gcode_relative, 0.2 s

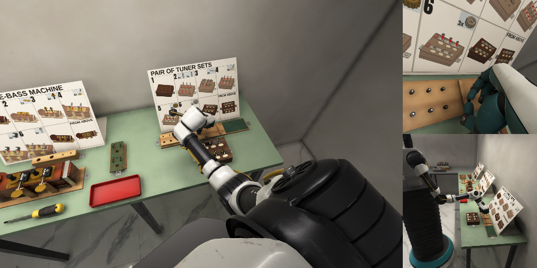R 499 -405 54, 0 -1 -100, 49 -87 1, 0, tips 18 34 106, 19 54 109, 6 43 68, -10 41 61, -21 40 55. Base. Head -38 52. Camera 51 -51 747, 49 -38 -78, -62 -79 0

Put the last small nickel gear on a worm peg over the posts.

G91 G1 X-20.7 Y-6.0 Z1.1 A0.3 B0.4 C12.1 S0.3
